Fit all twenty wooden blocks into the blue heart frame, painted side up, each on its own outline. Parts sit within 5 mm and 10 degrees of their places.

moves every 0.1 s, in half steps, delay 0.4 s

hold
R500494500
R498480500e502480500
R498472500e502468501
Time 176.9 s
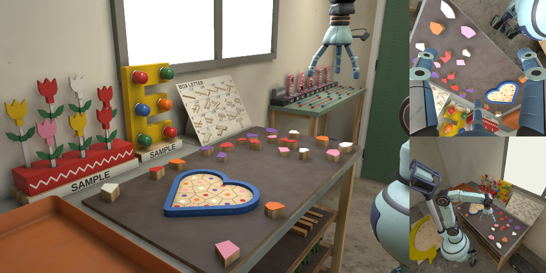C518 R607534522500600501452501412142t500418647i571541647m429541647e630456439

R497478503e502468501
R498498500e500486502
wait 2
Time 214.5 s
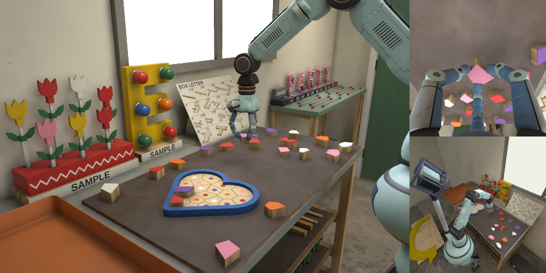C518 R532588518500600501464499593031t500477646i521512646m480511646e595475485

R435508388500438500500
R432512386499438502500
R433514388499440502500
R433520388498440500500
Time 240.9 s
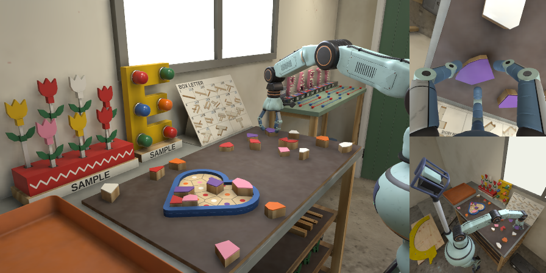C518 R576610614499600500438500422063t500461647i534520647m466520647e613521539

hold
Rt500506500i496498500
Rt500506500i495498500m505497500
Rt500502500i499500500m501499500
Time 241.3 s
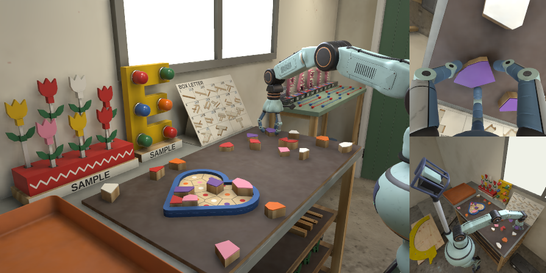C518 R576611614499600500438500422063t500461647i534520647m466520647e613522539

Rt500504498i495497498m506497498
Rt500506497i493495497m508495497
Rt500506498i493495498
hold
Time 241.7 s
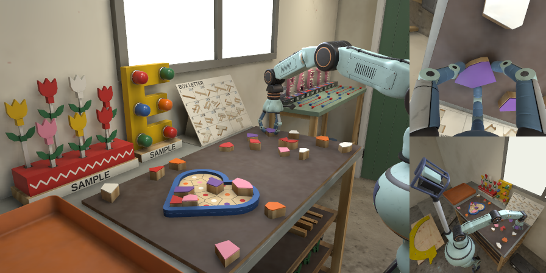C518 R576611614499600500438500422052t500467647i530518647m470517647e613522539

hold
R500482500500498500500i493497498
R497462495500496500500
R480444466500494500500
R461440431500492500500
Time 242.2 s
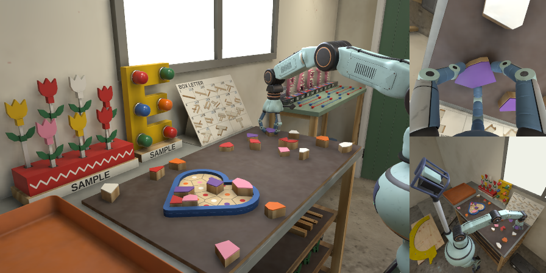C518 R576611614499600500438500422051t500467646i530517646m471517646e613522539

R448446407500492500500
R441462397500492498500
R438474391500490498500
R435480390498490500500
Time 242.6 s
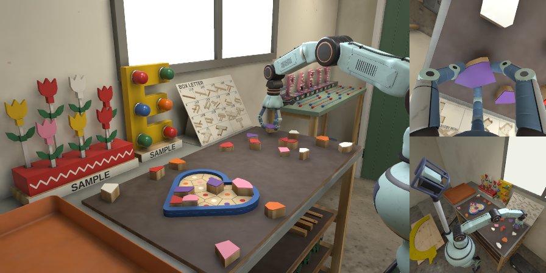C518 R575604611499600500440500420051t500467647i529517646m471517646e612515537

R435484390498492500500
R435488390498492500500
R435490390498490500500
R436492392500490500500
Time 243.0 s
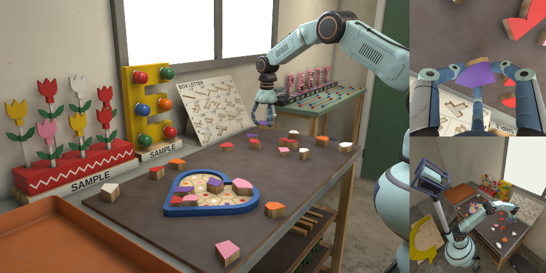C518 R562595589500600501446501416051t500467647i529517646m471517646e607496523

R435494390500490500500
R437496389498492500500
R435498388498492500500
R435500390498490500500
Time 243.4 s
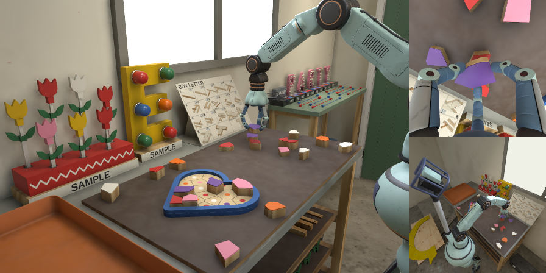C518 R548592565499600501451500413051t500467647i529517646m471517646e601487511

R435502390498490500500
R436504392500492500500
R436506392500492500500
R435510390498490500500i494496498
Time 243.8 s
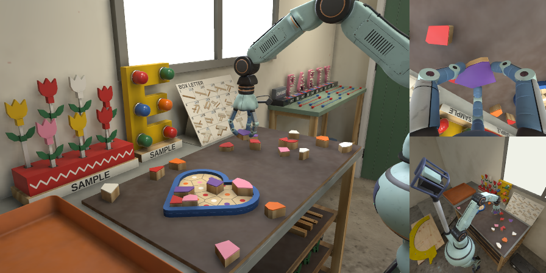C518 R534592541499600501457500410051t500467647i529517646m471517646e595483499

R437514389498490500500
R439516395500492500500
R446520410500492500500
R457522428498492500500
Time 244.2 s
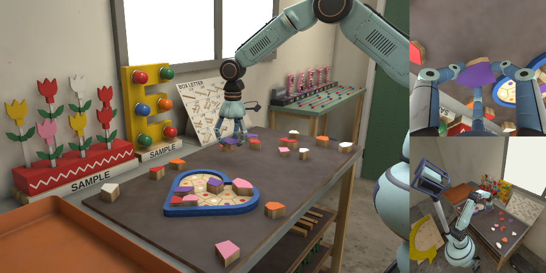C518 R520592517499600501463501407051t500467647i529517646m471517646e588484488

R472520451498494500500
R486516475
R494508491
hold
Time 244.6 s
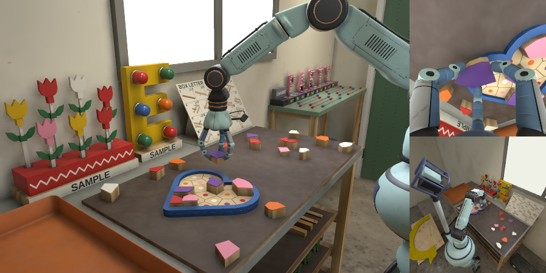C518 R507596494500600501470501405051t500467647i529517646m471517646e580489478

R500500500
hold
R500502500
R500508500
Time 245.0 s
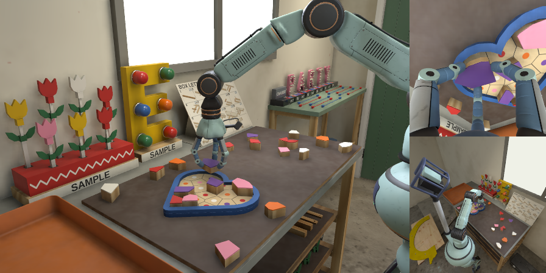C518 R502599487500600500472500404051t500467647i529517646m471517646e577493475

R500516500m506495498
R500524500
R500528500
R500530500
R500526500
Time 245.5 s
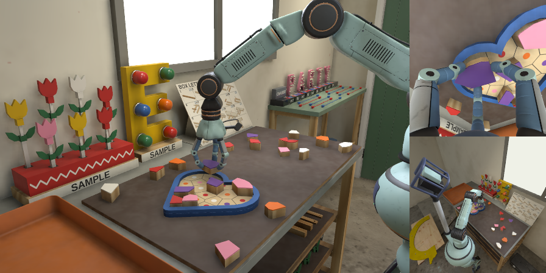C518 R502601487500600500472500404051t500467647i529517646m471517646e576493475

R500516502500500502500
R503506505
hold
hold
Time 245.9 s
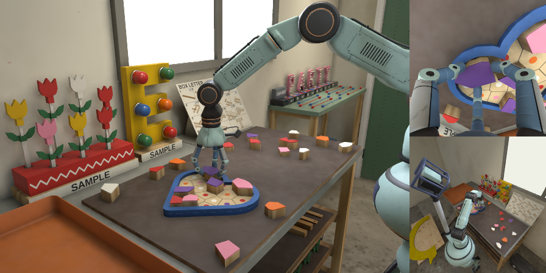C518 R502607487500600500472500404051t500467647i529517646m471516646e574496475

hold
Rt500503499i497498499m503497499
Rt500501500i499500500m501500500
Rt500498500i502501500m498501500
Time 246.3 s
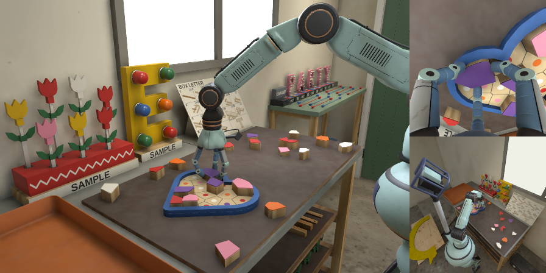C518 R503608488499600500472500404051t500467647i529517646m471516646e574497476

Rt500496500i504502500m496502500
Rt500496500
Rt500497500i502501500
Rm499501500
hold
R500490500
R500472500i500501500
R507450513t500502500i498499500m502499500
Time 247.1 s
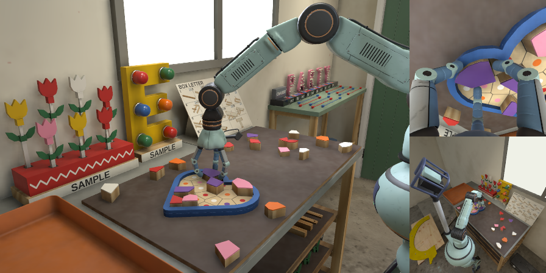C518 R503608488499600500472500404060t500462647i533519646m467519647e574497476

R519430537500504500500t500506499i494497499m507496499
R533434570500508500500t500502500i499499500m502499500
R544456599500510498500t500505499i495497499m506497499
R550478616500512498500t500501500i499499500m502499500
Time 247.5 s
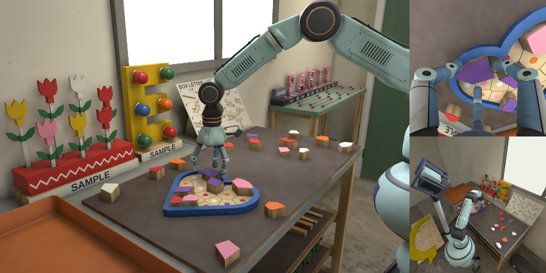C518 R503604488499600500472500404060t500462647i533519646m467519647e575495476

R553490621500512500500t500505499i494497499m506496498
R555494621500512500500t500499501i501501501m498501501
R555496621500514500500
R555500621502514500500
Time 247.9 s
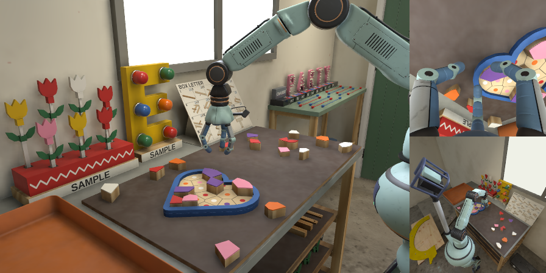C518 R511592505499600500466500406050t500467646i529516646m472516646e583487481

R553504621502512500500t500499500
R553506621500512498500
R553508621500514500500
R553514621502514500500
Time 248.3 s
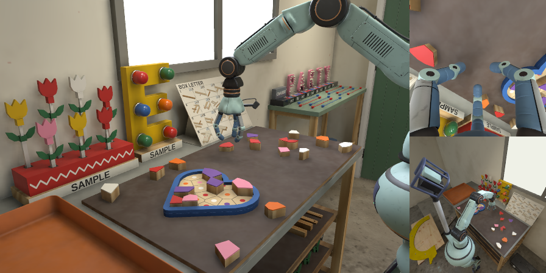C518 R522591532499600500457499410050t500467647i528517646m471516647e589486493

R553516621502514500500
R552522619502512500500
R552528619502512500500
R547536606500512500500
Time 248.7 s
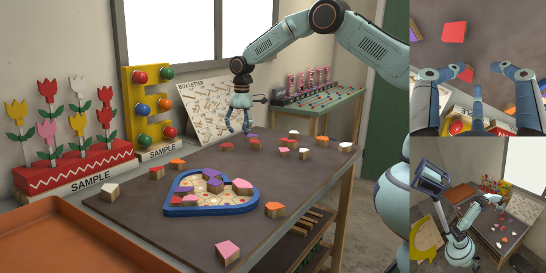C518 R534592558499600500449499414051t500466647i529517647m471517647e594491506

R539542587500512500500
R527540562502510500500
R514534534502506501500
R506522515502504501500
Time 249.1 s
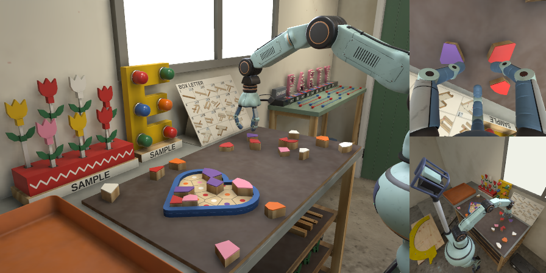C518 R546598584499600500441500419051t500466647i529517647m471517647e598502520

hold
hold
hold
hold
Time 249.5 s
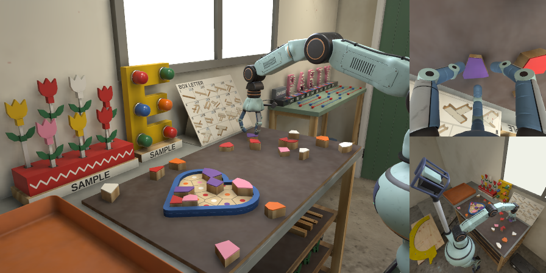C518 R551606595499600500436499423051t500466647i529517647m471517647e600515529

R498504500500498500500
R497508503
R495512503
R496514501
R498516500
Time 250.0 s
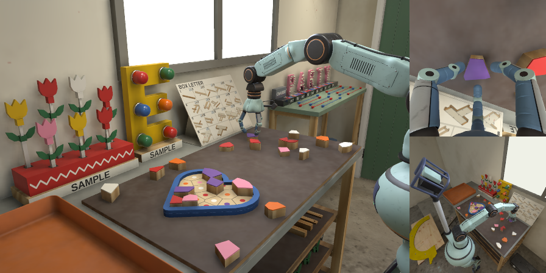C518 R551606596499600500435500424051t500466647i529517647m471517647e600515529

R500516500
R500512500
R500506500
hold
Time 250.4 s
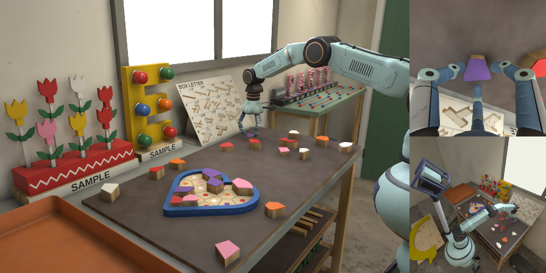C518 R550608596499600500436500423051t500466647i529517647m471517647e599518530

R500502500t500505500i496497500m505497500
hold
Rt500505500i496497500m505497500
Rt500505500i496498500m505497500
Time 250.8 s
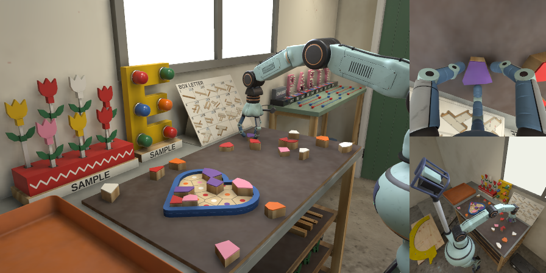C518 R550611596499600500436500423051t500466647i529517647m471517647e599519530

Rt500501500i496498500m501500500
Rt500503499i496498499m505497498
Rt500506497i493496497m509495496
Rt500505498i494497497m507496497
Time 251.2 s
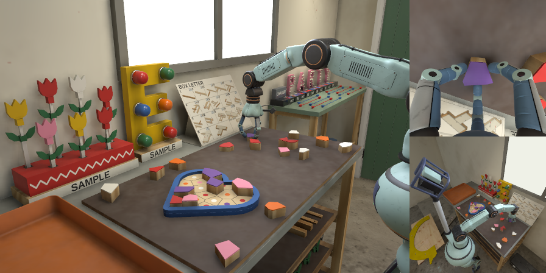C518 R550611596499600500436500423042t500471647i526514647m475514647e599519530

hold
Ri494497498
Rt500506498m507496497
Ri494496498
hold
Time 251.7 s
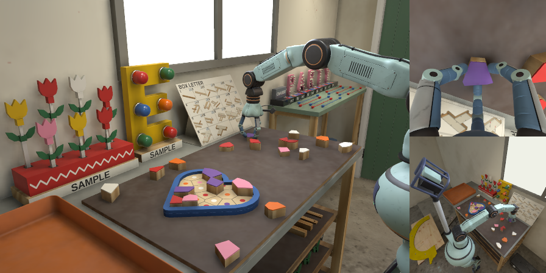C518 R550611596499600500436500423040t500472646i525514646m476514647e599519530

R500496500500498500500i493496498
R500480500500494500500
R499460496500486500500
R495436479500476500500
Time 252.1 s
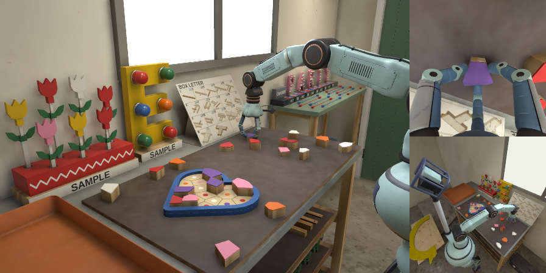C518 R550611596499600500436500423040t500472646i525514646m476514646e599519530

R489420453500468500500
R481430420500464500500
R475452391500464498500
R469468378500464498500
